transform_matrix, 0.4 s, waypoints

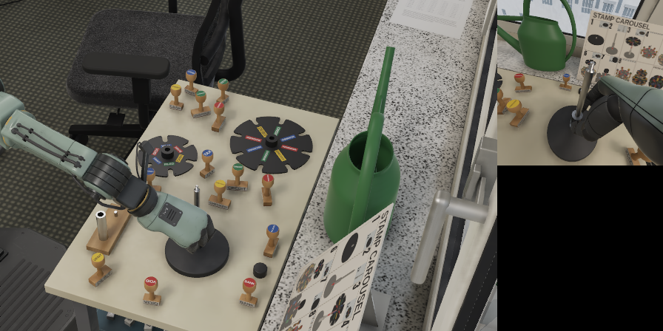R 609 76 798, -1 41 -91, 100 1 -1, 9, tips 19 36 148, 21 74 150, 8 54 76, -14 52 67. Camera 1156 -827 2032, -31 64 -70, 88 47 4
matrix: -0.004 1.000 -0.011 0.609 0.913 0.008 0.408 0.076 0.409 -0.009 -0.913 0.798; gripper: 0.009; thumb: 0.019 0.036 0.148; index: 0.021 0.074 0.150; middle: 0.008 0.054 0.076; ring: -0.014 0.052 0.067

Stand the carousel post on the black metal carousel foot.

matrix: 0.324 0.935 0.146 0.608 0.855 -0.355 0.379 0.078 0.406 0.002 -0.914 0.797; gripper: 0.000; thumb: 0.022 0.051 0.144; index: 0.024 0.058 0.145; middle: 0.008 0.053 0.076
